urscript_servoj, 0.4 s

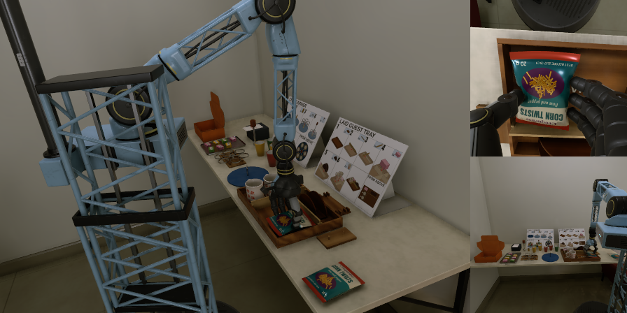R joints 78 59 1 125 12 -5 -113, 167 -446 62, 0 0 -100, 91 41 0, 76, tips 0 -54 176, 30 45 178, 0 45 178, -30 45 178. Torso joints 686. Base. Camera -962 -427 822, 91 12 -40, 8 -99 -12
servoj([1.3624, 1.0381, 0.0248, 2.1828, 0.2106, -0.0811, -1.9767])
rq_move(127)
set_thumb([0.000, -0.054, 0.176])
set_index([0.030, 0.045, 0.178])
set_middle([0.000, 0.045, 0.178])
set_ring([-0.030, 0.045, 0.178])
set_torso([0.686])
set_base([0.000, 0.000, 0.0000])

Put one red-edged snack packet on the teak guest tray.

servoj([1.3757, 1.0945, 0.0370, 2.1518, 0.2670, -0.1105, -2.0414])
rq_move(131)
set_thumb([0.000, -0.053, 0.176])
set_index([0.030, 0.044, 0.178])
set_ring([-0.030, 0.044, 0.178])
set_torso([0.687])
set_base([0.000, 0.000, -0.0003])
